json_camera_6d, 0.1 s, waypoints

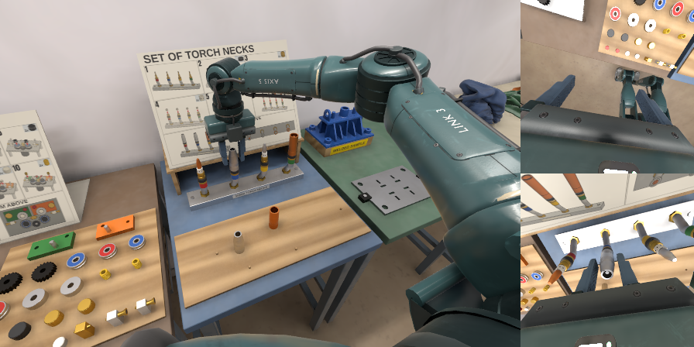R -71 -42 608, 0 76 65, 92 -25 29, 35. L -448 169 183, 0 76 65, 91 -27 31, 110. Base. Head -24 41. Camera 1314, 0 -76 -65
{"right": {"position": [-0.071, -0.042, 0.608], "rotation": [-0.385, -0.604, 0.698, 0.923, -0.252, 0.291], "gripper": 0.035}, "left": {"position": [-0.448, 0.169, 0.183], "rotation": [-0.406, -0.598, 0.691, 0.914, -0.266, 0.307], "gripper": 0.110}, "base": [0.000, 0.000, 0.000], "head": [-0.419, 0.714]}

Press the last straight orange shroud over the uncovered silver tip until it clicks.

{"right": {"position": [-0.062, -0.076, 0.565], "rotation": [-0.385, -0.606, 0.697, 0.923, -0.252, 0.291], "gripper": 0.035}, "left": {"position": [-0.448, 0.169, 0.183], "rotation": [-0.406, -0.598, 0.691, 0.914, -0.266, 0.307], "gripper": 0.110}, "base": [0.000, -0.001, 0.000], "head": [-0.412, 0.714]}
